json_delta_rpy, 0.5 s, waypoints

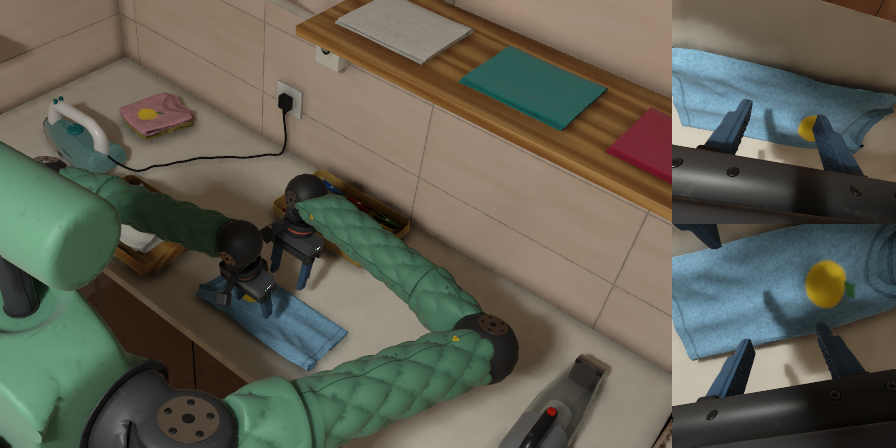R 685 25 86, -21 2 -98, 8 100 0, 66. L 577 34 87, 20 -2 -98, 8 100 0, 66. Base. Camera -289 -640 1340, 64 37 -68, 56 -82 8

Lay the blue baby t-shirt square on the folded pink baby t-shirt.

{"right": {"position": {"x": -20.3, "y": -69.9, "z": 0.3}, "rotation": {"roll": 0.1, "pitch": -0.1, "yaw": -4.7}}, "left": {"position": {"x": -19.3, "y": -60.2, "z": 0.5}, "rotation": {"roll": 0.1, "pitch": 0.1, "yaw": -5.0}}, "base": {"forward": 17.4, "left": 12.5, "turn_left": 4.5}}
